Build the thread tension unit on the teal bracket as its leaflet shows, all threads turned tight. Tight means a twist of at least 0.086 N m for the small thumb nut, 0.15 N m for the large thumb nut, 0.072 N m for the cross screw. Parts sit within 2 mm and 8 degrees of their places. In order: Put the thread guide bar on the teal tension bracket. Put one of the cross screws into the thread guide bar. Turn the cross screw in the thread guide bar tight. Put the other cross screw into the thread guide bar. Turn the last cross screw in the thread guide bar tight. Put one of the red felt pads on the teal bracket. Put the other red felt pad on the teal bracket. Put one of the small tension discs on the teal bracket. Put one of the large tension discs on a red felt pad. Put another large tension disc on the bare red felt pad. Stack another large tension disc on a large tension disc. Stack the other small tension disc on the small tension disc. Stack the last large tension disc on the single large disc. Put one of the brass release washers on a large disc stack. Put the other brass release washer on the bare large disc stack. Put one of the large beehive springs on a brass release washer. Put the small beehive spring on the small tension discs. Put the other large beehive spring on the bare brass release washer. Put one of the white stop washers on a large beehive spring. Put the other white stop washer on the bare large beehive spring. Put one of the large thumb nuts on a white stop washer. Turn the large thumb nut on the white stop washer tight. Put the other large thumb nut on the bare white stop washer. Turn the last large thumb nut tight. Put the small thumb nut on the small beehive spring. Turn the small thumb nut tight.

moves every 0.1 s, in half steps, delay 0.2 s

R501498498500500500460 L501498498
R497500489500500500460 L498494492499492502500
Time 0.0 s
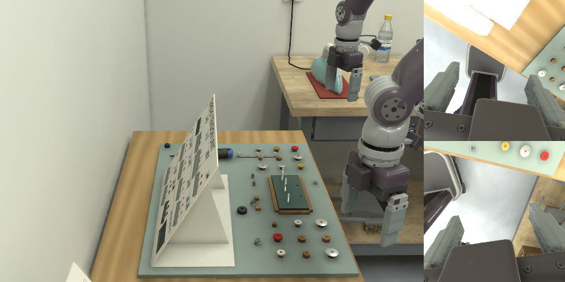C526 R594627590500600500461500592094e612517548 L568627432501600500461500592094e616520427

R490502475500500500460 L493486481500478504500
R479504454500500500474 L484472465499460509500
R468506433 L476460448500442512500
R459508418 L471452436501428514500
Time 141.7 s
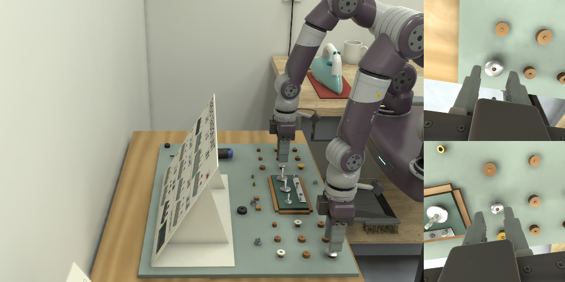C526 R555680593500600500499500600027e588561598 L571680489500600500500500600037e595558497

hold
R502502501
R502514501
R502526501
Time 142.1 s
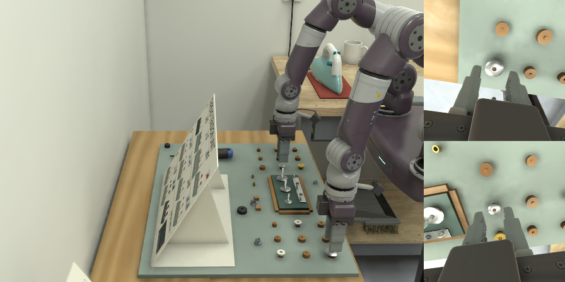C526 R555681594500600500499500600027e588562598 L571680489500600500500500600037e595558497

R502530501
R502524501
R503512499
hold
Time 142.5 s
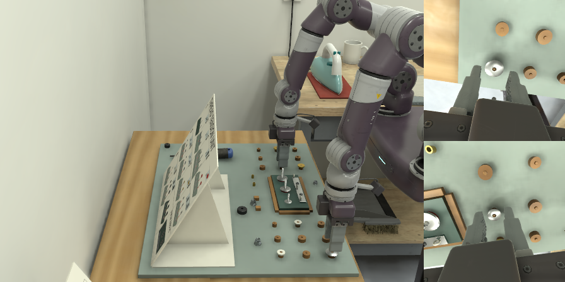C526 R555685594500600500499500600027e585565597 L571680489500600500500500600037e595558497

hold
hold
R502498501500500500487
hold
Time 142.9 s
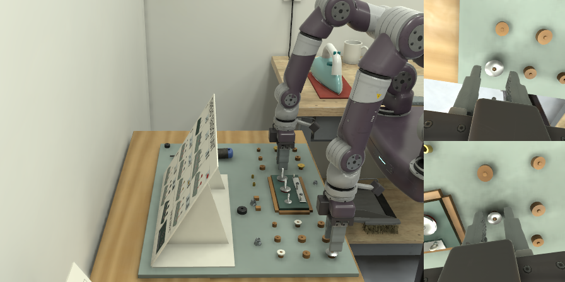C526 R555687594500600500499500600027e584566597 L571680489500600500500500600037e595558497

hold
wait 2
R500500500500500500493
R500500500500500500504
hold
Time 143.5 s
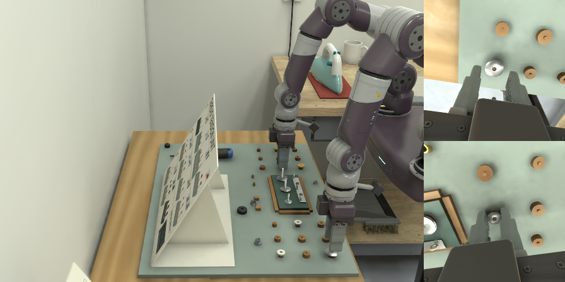C526 R555687594500600500499500600019e584566597 L571680489500600500500500600037e595558497

hold
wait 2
R502494501
R502484501
R503466499
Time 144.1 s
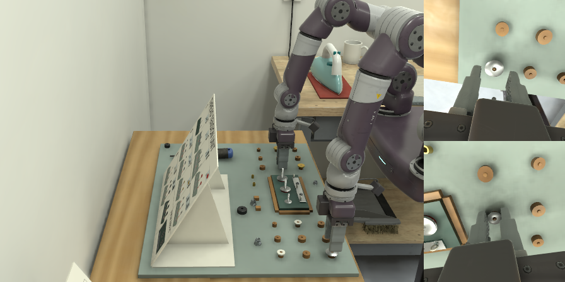C526 R555687594500600500499500600019e584566597 L571680489500600500500500600037e595558497

R502448492
R502438471
R500440443
R497462421
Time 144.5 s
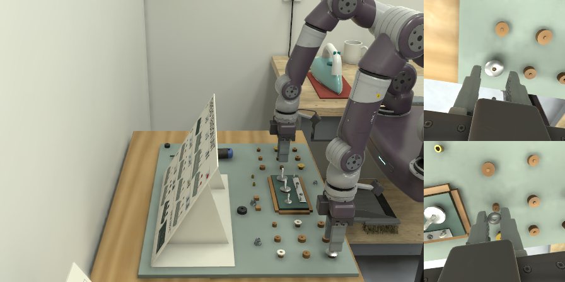C526 R555679592499600500499500600019e588562597 L571680489500600500500500600037e595558497

R496484406
R496498399
R497502397
R499504398
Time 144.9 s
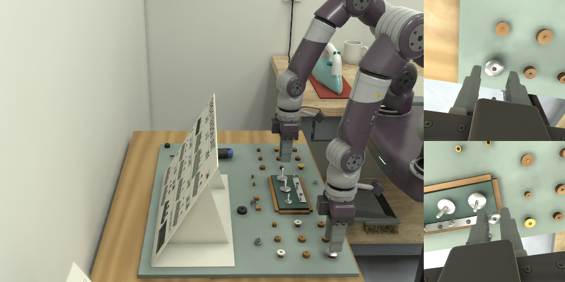C526 R554672575500600501499499600019e592558590 L571680489500600500500500600037e595558497

R498504400
R498504407
R499502417
R500502439
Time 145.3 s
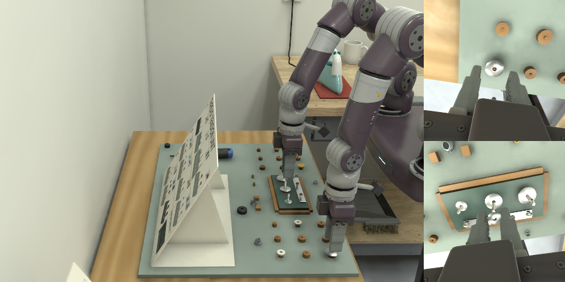C526 R553673554500600501500499600019e591562578 L571680489500600500500500600037e595558497

R499500460
R500500481
hold
hold
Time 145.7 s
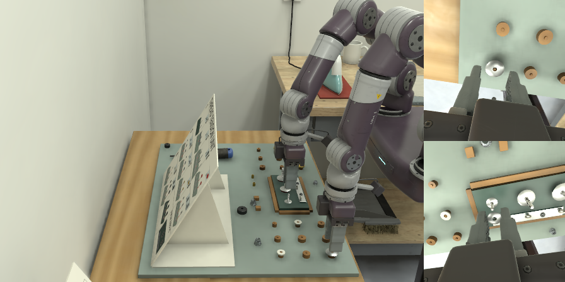C526 R552674542500600501499499600019e591565571 L571680488500600500500500600037e595558497

R502498501
R502500501
R502510501
R502522501
R502524501
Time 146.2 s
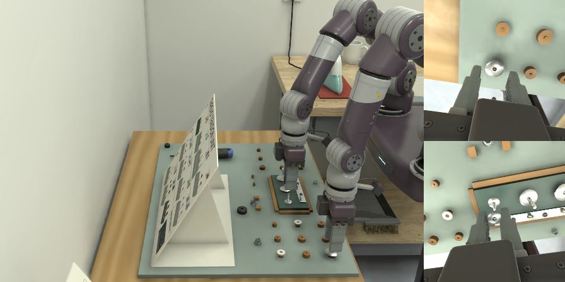C526 R552674542500600500499500600019e591566571 L571680489500600500500500600037e595558497

R502520501
R502516501
R502512501
R501506503
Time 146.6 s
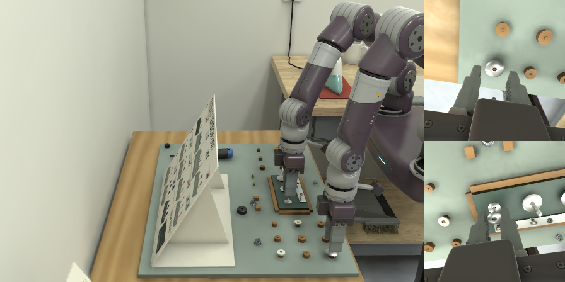C526 R552679542500600500499500600019e589569569 L571681488500600500500500600037e595558497

R501502503
hold
hold
hold
hold
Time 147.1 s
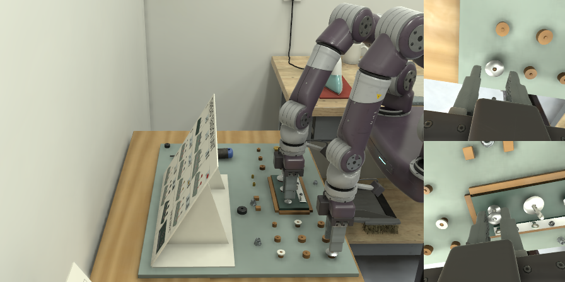C526 R552681542500600500499500600019e588570569 L571680489500600500500500600037e595558497

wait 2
R502506504 L503514502
R502512504 L502528504
R502516501 L501532503
R502514501 L502524501
R501510503 L503512502
